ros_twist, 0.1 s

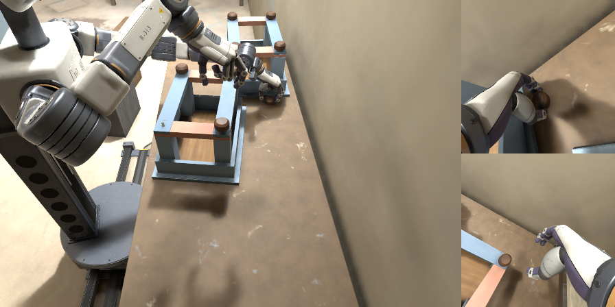R 511 -260 389, 0 0 -100, 94 -33 0, 62, tips 15 8 125, 23 85 126, 6 85 125, -10 40 66, -21 39 60. L 785 81 33, 0 -1 -100, -98 20 0, 39, tips 15 -20 124, 24 -73 126, 6 -74 125, -10 -40 62, -21 -40 55. Camera 380 -898 821, 16 67 -73, 97 -24 -1

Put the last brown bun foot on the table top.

right_twist: {linear: {x: 0.000, y: 0.000, z: 0.000}, angular: {x: 0.00, y: 0.00, z: 0.00}}
right_gripper: {position: 0.062}
right_thumb: {thumb_x: 0.000, thumb_y: 0.000, thumb_z: 0.000}
right_index: {index_x: 0.000, index_y: 0.000, index_z: 0.000}
right_middle: {middle_x: 0.000, middle_y: 0.000, middle_z: 0.000}
right_ring: {ring_x: 0.000, ring_y: 0.000, ring_z: 0.000}
right_little: {little_x: 0.000, little_y: 0.000, little_z: 0.000}
left_twist: {linear: {x: -0.002, y: 0.004, z: 0.197}, angular: {x: 0.01, y: 0.01, z: -0.22}}
left_gripper: {position: 0.024}
left_thumb: {thumb_x: 0.003, thumb_y: -0.009, thumb_z: -0.005}
left_index: {index_x: 0.000, index_y: 0.000, index_z: 0.000}
left_middle: {middle_x: 0.000, middle_y: 0.000, middle_z: 0.000}
left_ring: {ring_x: 0.000, ring_y: 0.000, ring_z: -0.011}
left_little: {little_x: -0.004, little_y: 0.002, little_z: -0.014}
